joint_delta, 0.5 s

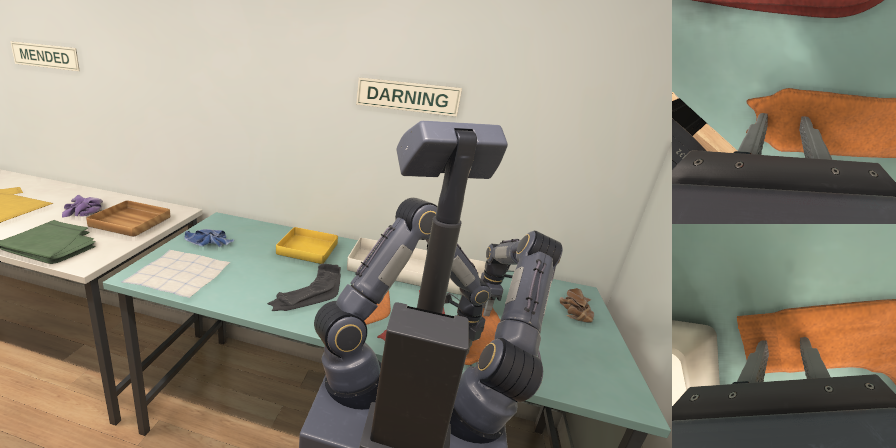R joints -2 56 -2 64 -21 61 87, 613 -208 16, 0 0 -100, -97 -23 0, 39. L joints -53 54 -5 99 -13 43 108, 333 -124 16, 0 0 -100, 74 -67 0, 40. Torso joints 456. Base. Camera -789 18 861, 89 23 -40, 28 -96 8

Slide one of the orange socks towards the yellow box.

R503505499499500496499497 L502506499500500493499497
